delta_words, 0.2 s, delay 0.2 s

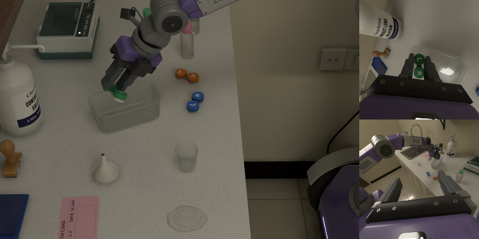R 228 583 1372, -46 28 -84, -87 7 49, 94. L -164 818 1030, -57 82 2, 76 52 38, 28. Camera 919, -2 67 74, 100 2 0

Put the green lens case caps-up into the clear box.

R right 0 L left 3 down 1 away 1 cw 1 close 10
